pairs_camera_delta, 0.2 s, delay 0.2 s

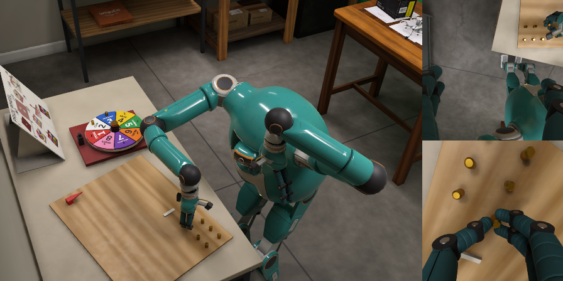R -79 295 1726, -4 77 64, -29 60 -74, 2, tips 0 -9 145, 12 11 147, -12 9 146. L 167 125 1392, -3 74 67, -61 -54 58, 126, tips 0 75 145, 12 -74 147, -12 -74 147. Base. Camera 1426, 3 -75 -67

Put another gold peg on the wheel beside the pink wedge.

R: position x=-56 y=-82 z=+11 rotation rx=-0.5 ry=+0.0 rz=+0.0 grip=-2 thumb thumb_x=+0 thumb_y=+5 thumb_z=-2 index index_x=+0 index_y=-5 index_z=-2 middle middle_x=+0 middle_y=-3 middle_z=-1 | L: position x=+0 y=+0 z=+0 | base forward=+0 left=+0 turn_left=+0.0
